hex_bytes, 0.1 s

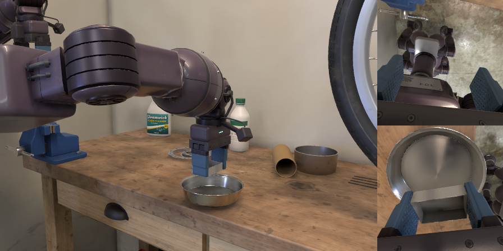R 51 251 801, -1 100 0, -61 -1 -79, 64. L -428 11 997, 0 100 0, 79 0 -61, 94. Camera 335, 0 19 98, 100 0 0

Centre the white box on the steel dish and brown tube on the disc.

80A7FE84D8008008005B0800800800800800800000
